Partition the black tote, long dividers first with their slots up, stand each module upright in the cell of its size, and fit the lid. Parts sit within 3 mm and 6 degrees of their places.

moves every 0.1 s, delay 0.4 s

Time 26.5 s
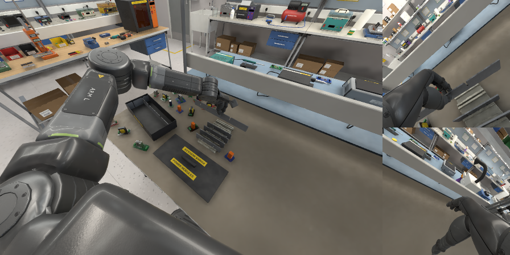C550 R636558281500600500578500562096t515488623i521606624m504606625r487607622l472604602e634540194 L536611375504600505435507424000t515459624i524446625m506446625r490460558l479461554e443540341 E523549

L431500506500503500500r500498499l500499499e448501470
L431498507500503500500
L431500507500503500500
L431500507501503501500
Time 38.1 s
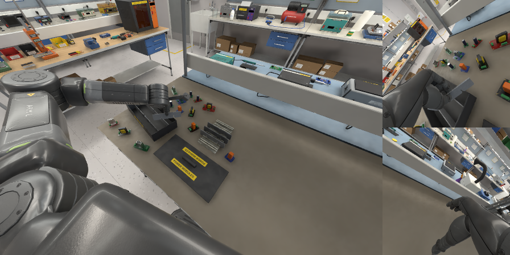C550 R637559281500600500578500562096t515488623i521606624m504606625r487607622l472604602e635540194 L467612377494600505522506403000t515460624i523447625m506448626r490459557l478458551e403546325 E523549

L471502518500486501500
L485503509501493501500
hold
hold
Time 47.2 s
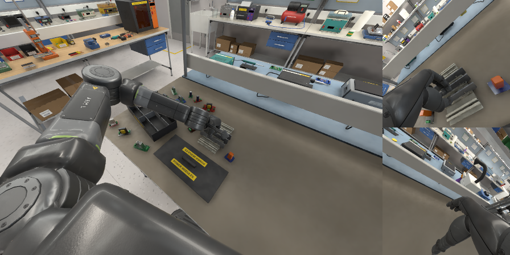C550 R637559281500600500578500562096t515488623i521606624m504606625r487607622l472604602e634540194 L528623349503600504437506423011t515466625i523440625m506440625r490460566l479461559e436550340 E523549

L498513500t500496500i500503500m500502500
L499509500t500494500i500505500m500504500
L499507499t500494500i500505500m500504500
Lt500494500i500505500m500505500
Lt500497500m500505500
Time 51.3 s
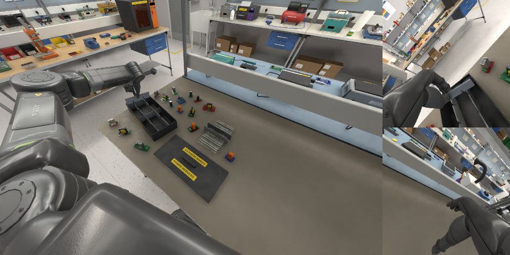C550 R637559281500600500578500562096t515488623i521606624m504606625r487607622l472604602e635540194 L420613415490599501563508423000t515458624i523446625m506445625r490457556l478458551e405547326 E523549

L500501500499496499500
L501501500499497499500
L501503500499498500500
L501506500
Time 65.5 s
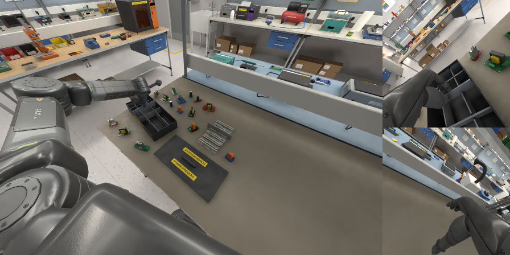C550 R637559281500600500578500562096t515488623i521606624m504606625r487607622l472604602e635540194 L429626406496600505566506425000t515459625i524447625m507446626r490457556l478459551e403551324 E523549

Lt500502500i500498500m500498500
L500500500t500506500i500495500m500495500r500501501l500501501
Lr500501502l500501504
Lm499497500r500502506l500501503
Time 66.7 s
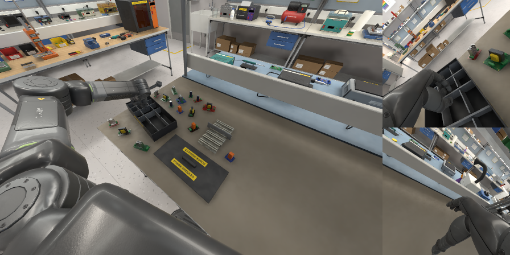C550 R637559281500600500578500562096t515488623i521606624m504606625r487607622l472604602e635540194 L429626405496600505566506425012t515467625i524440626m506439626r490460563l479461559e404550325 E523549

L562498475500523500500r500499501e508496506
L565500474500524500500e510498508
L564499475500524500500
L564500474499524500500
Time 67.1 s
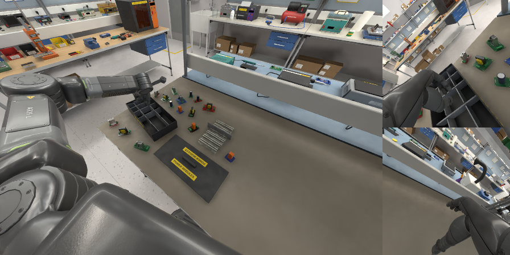C550 R637559281500600500578500562096t515488623i521606624m504606625r487607622l472604602e635540194 L440617401497600506555506417011t515466625i524440626m506440626r490460565l478461559e402548323 E523549

L565499474499524500500
L564500474499524500500e525499515
L563499474500524499500e527496515
L564499474500524499500
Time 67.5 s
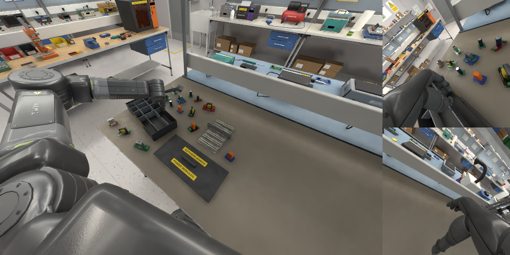C550 R637559281500600500578500562096t515488623i521606624m504606625r487607622l472604602e635540194 L465616391498600507526507404011t515466625i524441626m506440626r490460566l478461559e406546326 E523549

L564500474500524499500
L564498475500524500500e537499515
L564499475500524500500e540498514
L563500475500523500500e540499512
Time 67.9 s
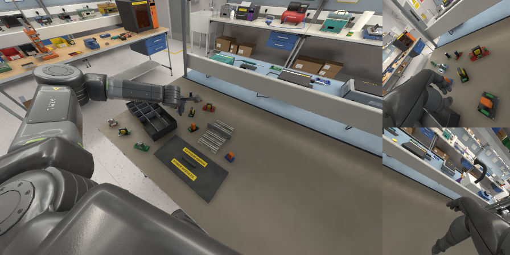C550 R637559281500600500578500562096t515488623i521606624m504606625r487607622l472604602e635540194 L491617381500600506493506400011t515466625i524441626m506440626r490460566l478461559e415545332 E523549

L562499475500523499500e539500509
Re500498499 L554503477500521499500e538502508
L542508482500516499500e532505505
L525514489499510499500
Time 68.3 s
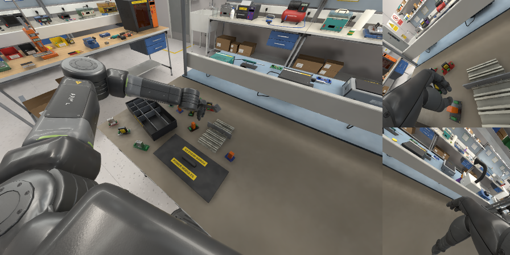C550 R637558281500600500578500562096t515488623i521606624m504606625r487607622l472604602e634540194 L517616371502600506461506408011t515466625i524441626m506440626r490460566l478461559e429544338 E523549

L512512495500505499500
L501510499
hold
hold
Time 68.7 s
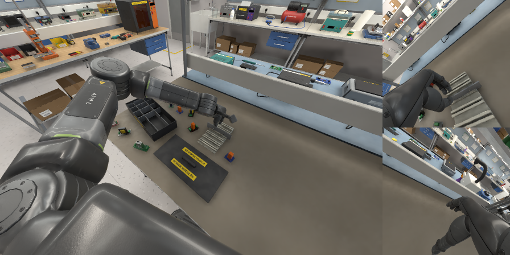C550 R637559281500600500578500562096t515488623i521606624m504606625r487607622l472604602e634540194 L537619363503600505439506421011t515466625i524441626m506440626r490460566l478461559e444546341 E523549

hold
L499504499
L499510500
L499513500
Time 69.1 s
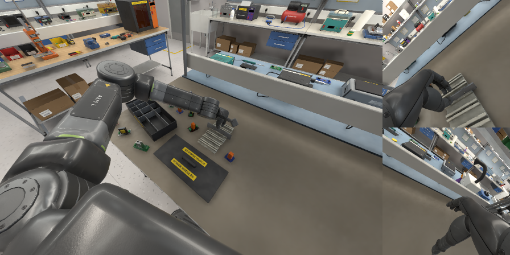C550 R637559281500600500578500562096t515488623i521606624m504606625r487607622l472604602e634540194 L539622362504600505437506423011t515466625i524441626m506440626r490460566l478461559e446549342 E523549

L499512500t500496500i500504500m500504500
L499509500t500494500i500506500m500506500
L499507500t500494500i500506500m500506500
Lt500494499i500506499m500506499
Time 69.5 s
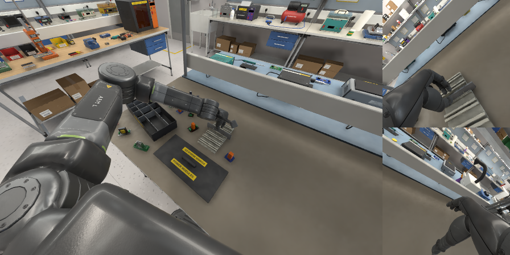C550 R637559281500600500578500562096t515488623i521606624m504606625r487607622l472604602e634540194 L539625362504600505437506423011t515466625i524441626m506440626r490460566l478461559e447550342 E523549

Lt501495498i499503499m500502499
Lt501488495i498505497m499504497r500500498l501500498
Lt502482493i498507497m499507496r500500497
Li498508497r500500497l501500497
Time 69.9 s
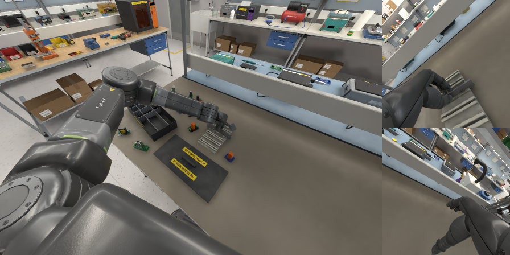C550 R637559281500600500578500562096t515488623i521606624m504606625r487607622l472604602e634540194 L539629362504600505437506423001t515461625i524446626m506446626r490460566l478461559e447553342 E523549

L499495499r500500497
L499488500m500508496r500500497l500500498
L500476500r500500497l500500498e499485500
L500465500e498477500
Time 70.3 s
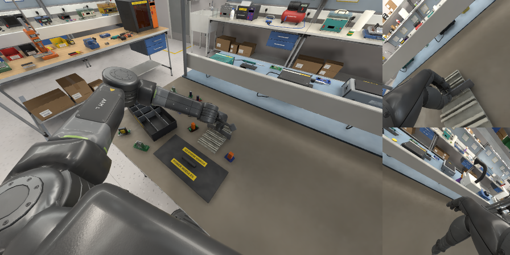C550 R637559281500600500578500562096t515488623i521606624m504606625r487607622l472604602e634540194 L539629362504600505437506423000t515459624i524446625m506446625r490460564l479461558e447553342 E523549

L490462502500496500500r500499497l500499498e492476499
L474468504500489501500e479479497
L455477508500481501500l500499498e472488495
L443488511500475501500r499499498l500499498e465492493
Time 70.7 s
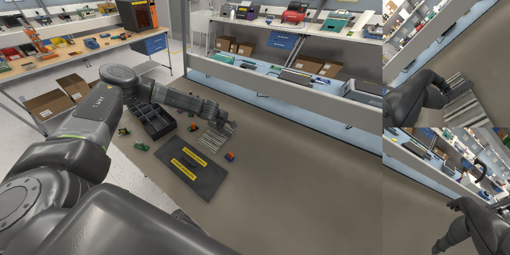C550 R637559281500600500578500562096t515488623i521606624m504606625r487607622l472604602e634540194 L539623362504600505437506423000t515459624i523446626m507446625r490460560l479460555e447551342 E523549

Re500502500 L433499513500471502500e464499492
L431499514500469502500e464499490
L432501513500469502500r500498499e466501490
L433498514501470502500e469499488
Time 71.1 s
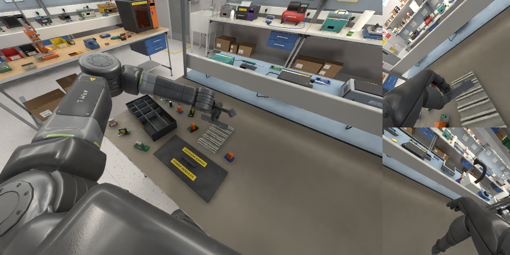C550 R637559281500600500578500562096t515488623i521606624m504606625r487607622l472604602e634539194 L528612365502600506451506413000t515459624i523446626m507446625r490459558l479459552e440542341 E523549

L432501514500470503500
L432499514500469503500
L432500514500469503500
L431500514500469502500e473502485
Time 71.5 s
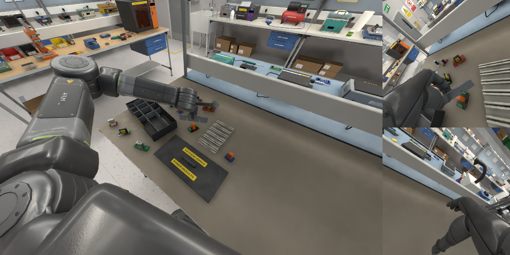C550 R637559281500600500578500562096t515488623i521606624m504606625r487607622l472604602e634539193 L502611370498600506491506401000t515459624i523446626m507446625r490457556l478459551e425542336 E523549

L436500513500472502500e477500486
L441500512500474502500e480500487
L455501510500480502500
L470502507501486502500
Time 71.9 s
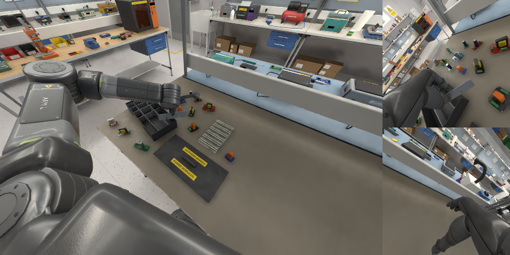C550 R637559281500600500578500562096t515488623i521606624m504606625r487607622l472604602e635540194 L475611375493600504532506405000t515459624i523446626m507446625r490457556l478459551e413543331 E523549

L484503503500492501500
L494502501
hold
hold
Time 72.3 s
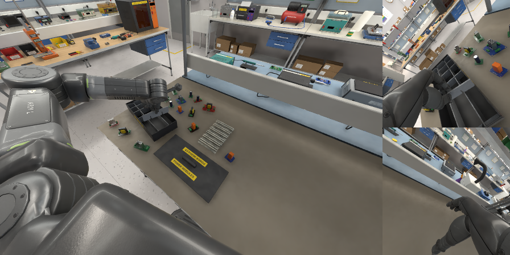C550 R637559281500600500578500562096t515488623i521606624m504606625r487607622l472604602e635540194 L454612379490600502560507420000t515459624i523446626m507446625r490457556l478459551e405544326 E523549

hold
L500501501501499501500
L501504501502498501500
L501506500501498501500
L500507500
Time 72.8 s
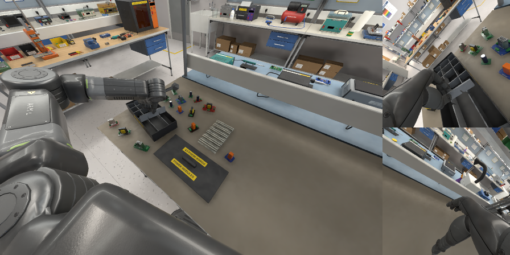C550 R637559281500600500578500562096t515488623i521606624m504606625r487607622l472604602e635540194 L451613380490599501564507423000t515459624i523446626m507446625r490457556l478459551e404545325 E523549

L501505501
L502503503
L502502502501500498500
L501502500502500497500
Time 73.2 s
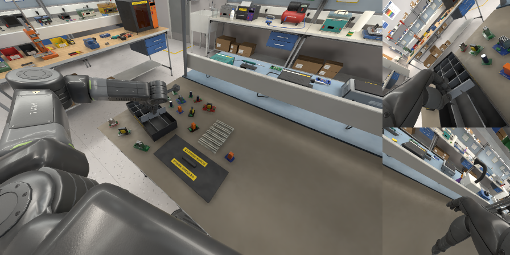C550 R637559281500600500578500562096t515488623i521606624m504606625r487607622l472604602e635540194 L451615380489599502565509425000t515459624i523446626m507446625r490457556l478459551e405545326 E523549

L499503499504500496500
L499503499504500495500
L499502499503500496500
L499500499
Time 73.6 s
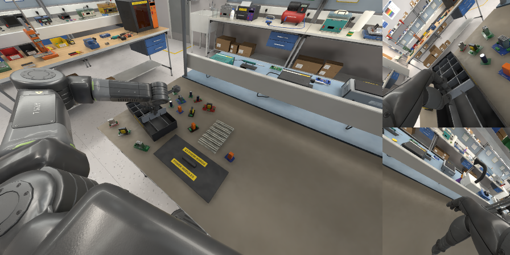C550 R637559281500600500578500562096t515488623i521606624m504606625r487607622l472604602e635540194 L452616381490599503565509425000t515459624i523446626m507446625r490457556l478459551e406546327 E523549

hold
hold
hold
hold
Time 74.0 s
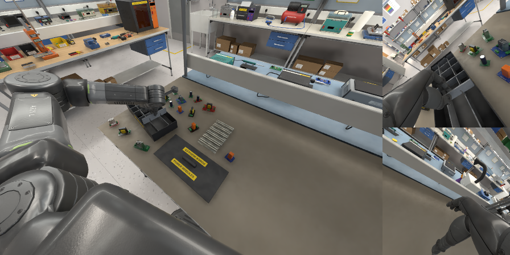C550 R637559281500600500578500562096t515488623i521606624m504606625r487607622l472604602e635540194 L452617380495600507566509425000t515459624i523446626m507446625r490457556l478459551e404547325 E523549

L499502500501501499500
L498505499502501498500
L498509499
L499510499
L499513500
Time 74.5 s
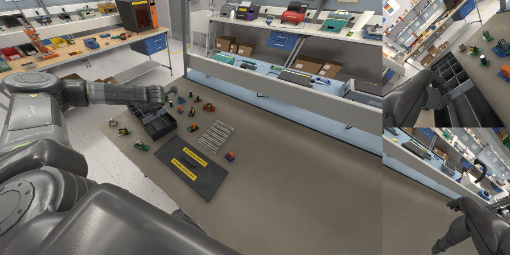C550 R637559281500600500578500562096t515488623i521606624m504606625r487607622l472604602e635540194 L451617380495600507566509425000t515459624i523446626m507446625r490457556l478459551e403547324 E523549

L500515500
L500518500e505503504
L500518500t502489496i499506498m499506497
L500514500t501496499i500502499m500502499
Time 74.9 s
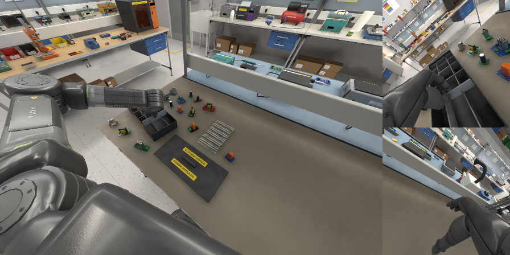C550 R637559281500600500578500562096t515488623i521606624m504606625r487607622l472604602e635540194 L451621380497600509565509425000t515459624i523446626m507446625r490457556l478459551e402548324 E523549

L500510500t500501500i500499500m500499500
Lt500501500m500499500
Lt500501500i499498500m500498500
Lt500502500i500497500m500498500
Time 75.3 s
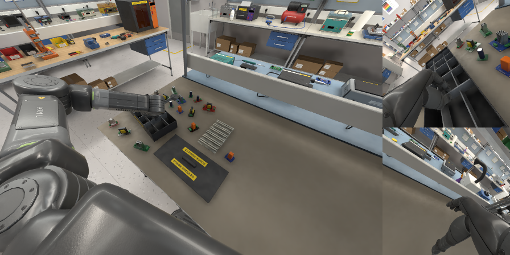C550 R637559281500600500578500562096t515488623i521606624m504606625r487607622l472604602e635540194 L451628380497600509565509425000t515460624i523446626m507446625r490457556l478459551e404550325 E523549

Lt500505500i500495500m500495500r500501501l500501501
L499500500r500501502l500501504
Lr500502506l500501503
L500498500r500501504l501501506
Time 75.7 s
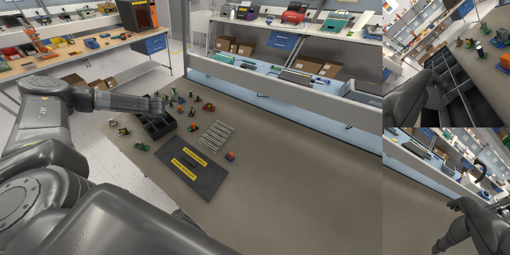C550 R637559281500600500578500562096t515488623i521606624m504606625r487607622l472604602e635540194 L451630380497600509565509425002t515462624i523444626m507444625r490457556l478459551e405551326 E523549

L500492500r500501507
L500483500i501500500r500501505l501501504
L500474500r500501503
L500469500r500500501
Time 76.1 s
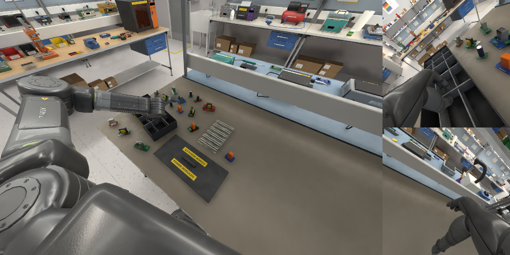C550 R637559281500600500578500562096t515488623i521606624m504606625r487607622l472604602e635540194 L451630380497600509565509425011t515466624i523440626m507440625r490459560l478460555e404551325 E523549

L500471500
L500479500
L499489500
L500496500
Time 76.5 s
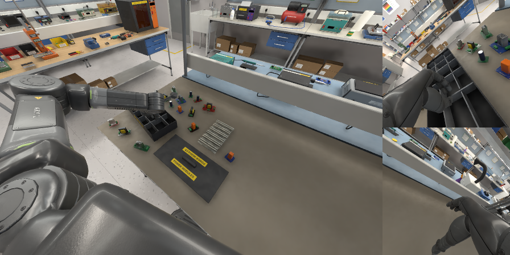C550 R637559281500600500578500562096t515488623i521606624m504606625r487607622l472604602e635540194 L451622380497600509565509425012t515466624i524440626m507440625r490460565l479461559e403549324 E523549

L500499500
hold
hold
Lt500502500i500497500m499501499
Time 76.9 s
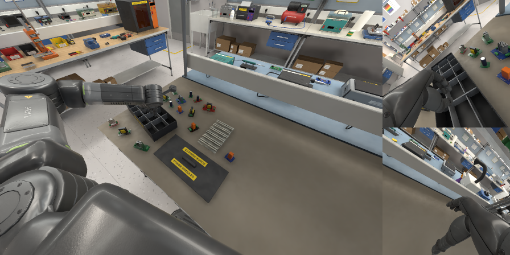C550 R637559281500600500578500562096t515488623i521606624m504606625r487607622l472604602e635540194 L451615380497600509565509425012t515466624i524440626m507440625r490460566l479461560e401547323 E523549

Lt500513502i499485502m498509492
Lt500528502i498470502m498518474
Lt500537499i495464499m500514461
Lt500532497i495471496m501507465
Li494485496m501499477
hold
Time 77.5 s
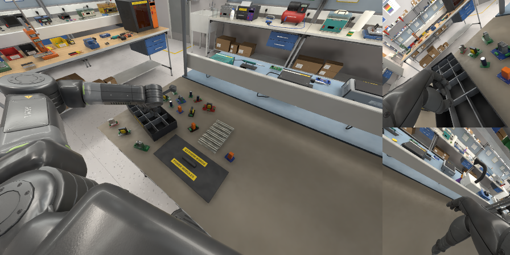C550 R637559281500600500578500562096t515488623i521606624m504606625r487607622l472604602e635540194 L451615380497600509565509425021t515475626i524429627m505446619r490460566l479461560e401547323 E523549

Li497499499
Lt501498501
L506499503500503500500t500490501i499505501
L515499507500508500500t500485501i500511502e507495506
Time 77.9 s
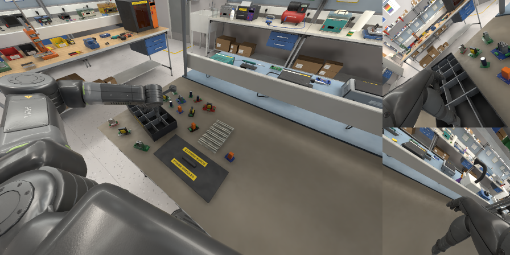C550 R637559281500600500578500562096t515488623i521606624m504606625r487607622l472604602e635540194 L451615380497600509565509425069t515511623i517395624m506457576r490460566l479461560e401547323 E523549

L529500513499515500500i500515501
L543501520498522501500i500513500
L554501525497528501500i500511500
L561501528497532500500t500498498i500512500
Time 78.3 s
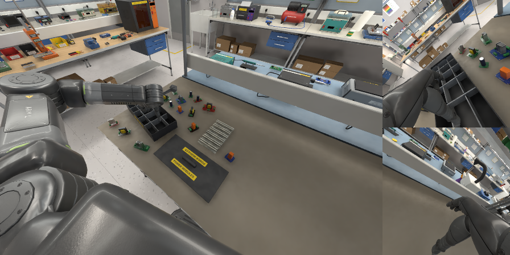C550 R637559281500600500578500562096t515488623i521606624m504606625r487607622l472604602e635540194 L453615381497600509563509423064t515507624i515398624m506456574r490460566l479461560e402547323 E523549

L564500529497533500500t500492499i500506500e535498519
L565501529498534500500t500489500i500505500e540496519
L561502527498531500500t500497500i500504500
L552505524498527499500t501494500i501511499m500500498r500500498l500499498
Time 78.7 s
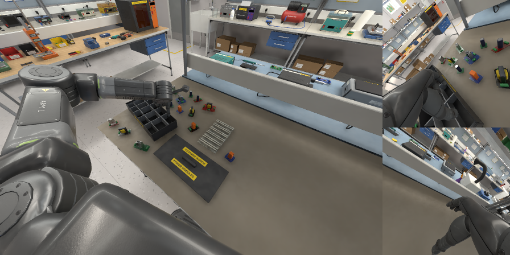C550 R637558281500600500578500562096t515488623i521606624m504606625r487607622l472604602e635540194 L470616389498600507536507407044t515496625i515416625m506456574r490460566l479461560e410545329 E523549

L536510516499519499500t500497500i500501500m501500500r500500501l500499500
L519513509500511499500t500499500i500498500m500500501r500500501l500500501
L506512502t499499500i499495500m500500501
L499506500t500499500
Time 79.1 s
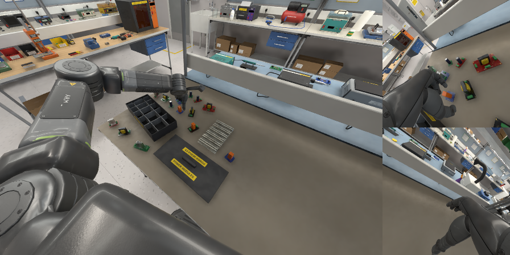C550 R637559281500600500578500562096t515488623i521606624m504606625r487607622l472604602e634540194 L495617400499600503494503400032t515487624i515424625m506456574r490460566l479461559e425545336 E523549

Li500499500
hold
hold
L499505500
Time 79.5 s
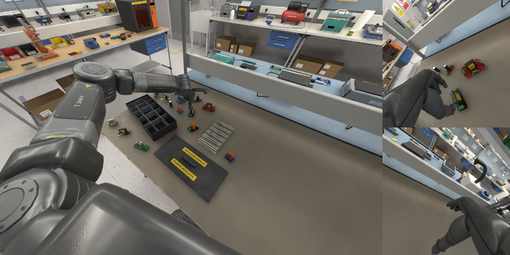C550 R637559281500600500578500562096t515488623i521606624m504606625r487607622l472604602e634540193 L502622403500600502480502402029t515484624i515423625m506456574r490460566l479461560e432548339 E523549

L499510500
L499513500
L499512500t500497500i500502500
L499509499t500495500i500504500
L499506499t500495500i500504500
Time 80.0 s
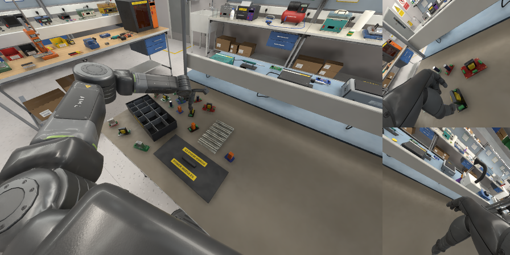C550 R637559281500600500578500562096t515488623i521606624m504606625r487607622l472604602e634540194 L502622403501600502480502402029t515484624i515423625m506456574r490460566l479461560e432549339 E523549

L499503499t500496500i500504500
Lt500496500i500504500
Lt500496500i500504500
L499499500t500501500i500504500
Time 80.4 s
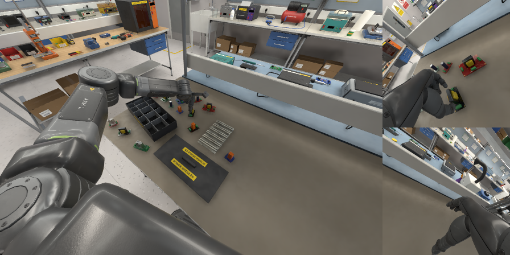C550 R637559281500600500578500562096t515488623i521606624m504606625r487607622l472604602e634540193 L502627403501600502480502402025t515481624i515425625m506456574r490460566l479461560e433551339 E523549

Lt500497499i500503499l500500499
L499494500t501491498i501507498m500500498r500500498l500500498
L500486499t501485497i501512497m500500497r500500497l501500497e499491500
L499472500m500500497r500500497e496483499
L498460499t501486497i502513497m500500497r500500497l501499497
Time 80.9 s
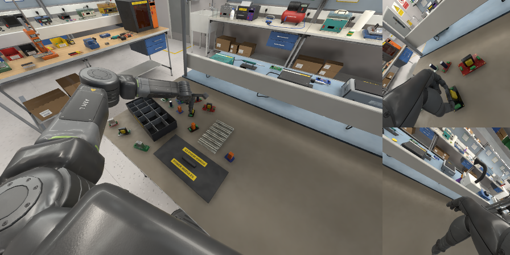C550 R637559281500600500578500562096t515488623i521606624m504606625r487607622l472604602e634540194 L502628403501600502480502402020t515478625i515429625m506457574r490460566l479461560e433552339 E523549

L488457498500494500500i502513497m500500497r500500497
L471465495500484500500m500500497r500500497l500500498
L453479493500474500500m500500497r500500497l500500498
L442489492500468500500e471493489
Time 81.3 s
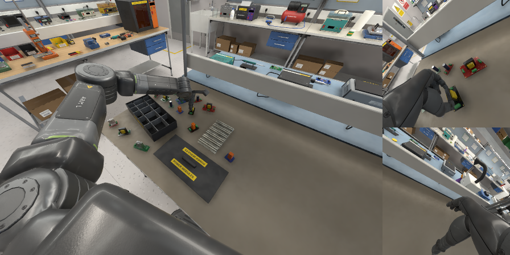C550 R637559281500600500578500562096t515488623i521606624m504606625r487607622l472604602e634540193 L502622403501600502480502402017t515476624i515430625m506456571r490460563l479461557e433549339 E523549

L437497491500466500500m500500497r500499497l500499498e473497489
L434499491500464500500e474498487
L437500491500465500500e477501489
L443499492500468500500m500499498r499499499l500499499e481500489
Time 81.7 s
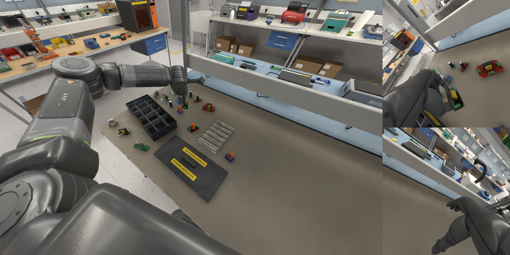C550 R637559281500600500578500562096t515488623i521606624m504606625r487607622l472604602e634540194 L490610401500600502505502400017t515476624i516430625m506456567r490460559l479460554e425543337 E523549

L455502493499475501500
L471505496499484501500
L487506498r500498499l500500499
L495504499500497501500
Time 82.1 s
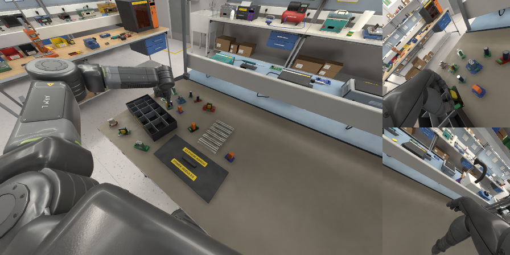C550 R637559281500600500578500562096t515488623i521606624m504606625r487607622l472604602e635540194 L465610398500600503549503413017t515476624i516430625m506456564r490459557l479459552e415542332 E523549

hold
hold
hold
L500502498500500499500
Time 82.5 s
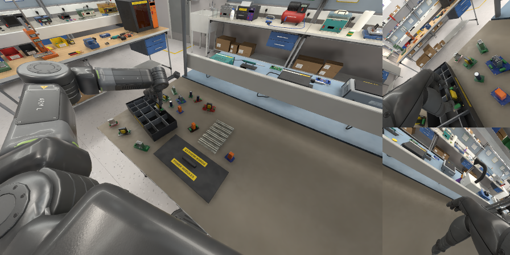C550 R637559281500600500578500562096t515488623i521606624m504606625r487607622l472604602e635540194 L455612396499600502565502424018t515476624i516430625m506455563r490457556l478458551e411543330 E523549

L499505497
L499509497
L500510499500500499500
L501512500
L501513501
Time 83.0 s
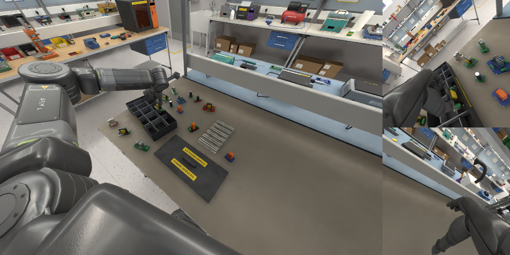C550 R637559281500600500578500562096t515488623i521606624m504606625r487607622l472604602e635540194 L455612396499600502566502425018t515476624i516430625m506455563r490457556l478458551e411543330 E523549

L501515501
L500517500
L499517500
L498517499t501490498i501510498e505503503
